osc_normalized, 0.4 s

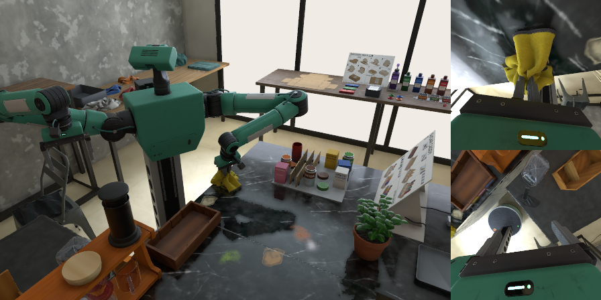R 384 -429 355, 0 0 -100, 0 -100 0, 110. L 309 177 59, -33 10 -94, -2 -99 -10, 8. Base. Camera 1383 -400 863, -77 41 -49, 49 87 -3

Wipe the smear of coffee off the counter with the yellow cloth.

[-0.003, -0.006, -0.001, 0.000, 0.000, 0.000, -1.00, -0.077, 0.091, -0.202, 0.000, 0.000, 0.000, 0.93, 0.000, 0.000, 0.000]
